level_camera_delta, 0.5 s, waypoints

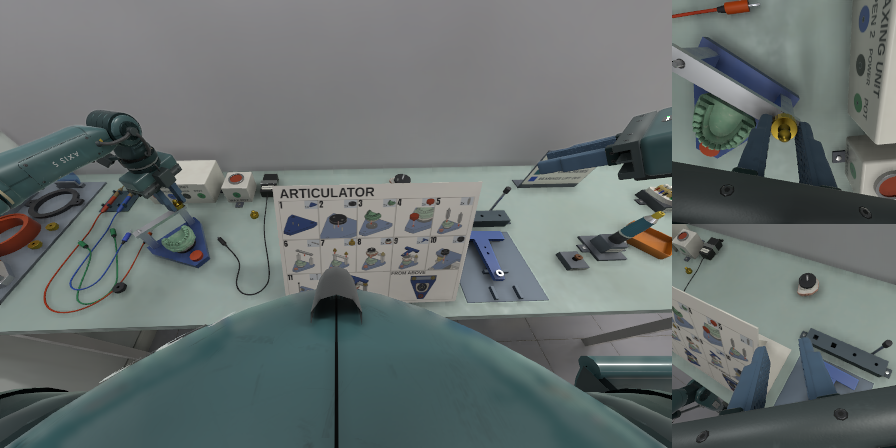R 353 224 303, -46 71 53, 76 0 65, 30. L -430 438 415, 0 100 0, 31 0 95, 24. Base. Head 0 52. Camera 541, 0 79 62, 100 0 0

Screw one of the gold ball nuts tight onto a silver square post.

R500500500 L500500500499629500498
